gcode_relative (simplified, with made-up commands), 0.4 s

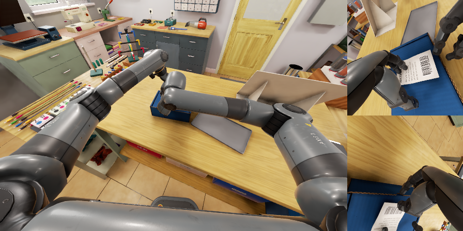R 555 54 114, 72 -10 -69, -51 60 -62, 6, tips 17 31 123, 25 63 125, 6 44 75, -13 41 66. L 664 69 109, -8 14 -99, -10 98 15, 74, tips 17 -2 124, 28 -91 125, 6 -93 124, -17 -92 121. Base. Head 4 50. Camera 122 6 565, 64 4 -76, 7 -100 0

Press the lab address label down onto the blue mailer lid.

T1 G91 G1 X-19.1 Y1.3 Z-35.1 A-2.3 B-7.7 C-0.8 S5.5
T1 M100 (index) 0.0 -1.2 -0.5
T2 G91 G1 X0.0 Y0.0 Z0.0 A0.0 B0.0 C0.0 S79.6
